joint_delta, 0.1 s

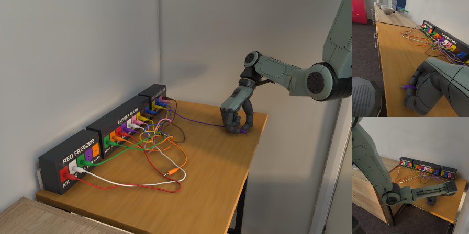R joints 42 6 85 32 -107 -85, 389 -149 -2, -27 10 -96, 59 80 -8, 1, tips 22 40 129, 24 69 130, 8 52 90, -13 48 80. Torso joints 740. Camera 131 798 494, 44 -80 -41, -88 -48 0

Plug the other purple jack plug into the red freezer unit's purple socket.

R501500497497502499499t501505497i501497498m500500497r500501497
